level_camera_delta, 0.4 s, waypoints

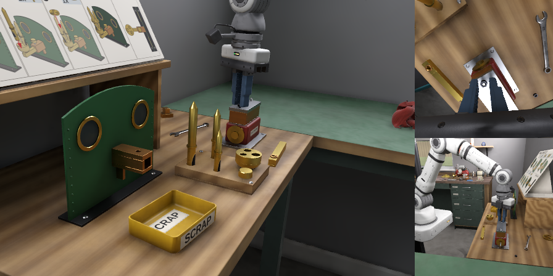R 89 202 858, 0 100 0, -61 0 79, 16. Camera 1132, 2 33 94, 100 -6 0

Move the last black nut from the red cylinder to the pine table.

R500500500500552500500
